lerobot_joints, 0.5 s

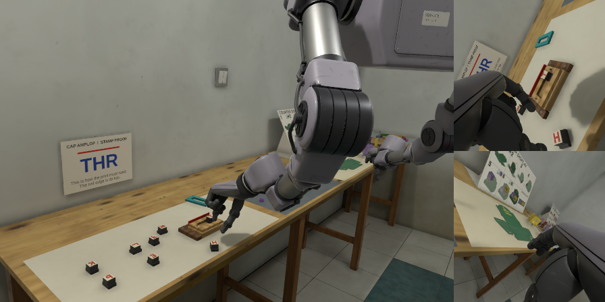R joints 17 4 50 -53 -14 53, 630 -335 89, 36 -21 -91, 91 -13 39, 96, tips 15 -12 123, 26 105 124, 5 106 125, -16 106 122, -40 102 103. L joints -52 6 107 -61 -39 68, 145 382 79, -6 38 -92, -90 -41 -11, 29, tips 15 -16 125, 23 -77 125, 5 -44 74, -11 -40 66, -27 -37 60. Torso joints 623. Base. Camera -667 465 478, 96 -12 -24, -11 -99 5
{"right_j1.pos": 17.3, "right_j2.pos": 3.7, "right_j3.pos": 50.2, "right_j4.pos": -53.3, "right_j5.pos": -14.4, "right_j6.pos": 53.5, "right_grip.pos": 100, "right_thumb_x.pos": 15.0, "right_thumb_y.pos": -12.0, "right_thumb_z.pos": 123.1, "right_index_x.pos": 25.9, "right_index_y.pos": 105.4, "right_index_z.pos": 124.4, "right_middle_x.pos": 5.0, "right_middle_y.pos": 106.3, "right_middle_z.pos": 125.3, "right_ring_x.pos": -16.1, "right_ring_y.pos": 106.2, "right_ring_z.pos": 121.7, "right_little_x.pos": -39.7, "right_little_y.pos": 102.0, "right_little_z.pos": 103.2, "left_j1.pos": -52.2, "left_j2.pos": 5.9, "left_j3.pos": 106.5, "left_j4.pos": -60.6, "left_j5.pos": -38.7, "left_j6.pos": 68.1, "left_grip.pos": 30, "left_thumb_x.pos": 14.7, "left_thumb_y.pos": -16.1, "left_thumb_z.pos": 124.6, "left_index_x.pos": 23.2, "left_index_y.pos": -76.8, "left_index_z.pos": 125.3, "left_middle_x.pos": 5.0, "left_middle_y.pos": -43.6, "left_middle_z.pos": 74.2, "left_ring_x.pos": -11.3, "left_ring_y.pos": -40.3, "left_ring_z.pos": 65.8, "left_little_x.pos": -27.0, "left_little_y.pos": -37.4, "left_little_z.pos": 59.5, "t1.pos": 622.8, "forward.pos": 0.0, "left.pos": 0.0, "turn_left.pos": 0.0}

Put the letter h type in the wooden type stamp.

{"right_j1.pos": 17.2, "right_j2.pos": 3.7, "right_j3.pos": 50.3, "right_j4.pos": -53.4, "right_j5.pos": -14.4, "right_j6.pos": 53.6, "right_grip.pos": 100, "right_thumb_x.pos": 15.0, "right_thumb_y.pos": -12.0, "right_thumb_z.pos": 123.1, "right_index_x.pos": 25.9, "right_index_y.pos": 105.4, "right_index_z.pos": 124.4, "right_middle_x.pos": 5.0, "right_middle_y.pos": 106.3, "right_middle_z.pos": 125.3, "right_ring_x.pos": -16.1, "right_ring_y.pos": 106.2, "right_ring_z.pos": 121.8, "right_little_x.pos": -39.7, "right_little_y.pos": 102.0, "right_little_z.pos": 103.2, "left_j1.pos": -52.9, "left_j2.pos": 7.9, "left_j3.pos": 102.9, "left_j4.pos": -64.5, "left_j5.pos": -35.0, "left_j6.pos": 73.7, "left_grip.pos": 30, "left_thumb_x.pos": 15.1, "left_thumb_y.pos": -15.7, "left_thumb_z.pos": 124.2, "left_index_x.pos": 23.3, "left_index_y.pos": -76.4, "left_index_z.pos": 125.8, "left_middle_x.pos": 5.0, "left_middle_y.pos": -43.6, "left_middle_z.pos": 74.3, "left_ring_x.pos": -11.5, "left_ring_y.pos": -40.5, "left_ring_z.pos": 65.7, "left_little_x.pos": -27.2, "left_little_y.pos": -37.4, "left_little_z.pos": 59.3, "t1.pos": 622.8, "forward.pos": 0.0, "left.pos": 0.1, "turn_left.pos": 0.0}
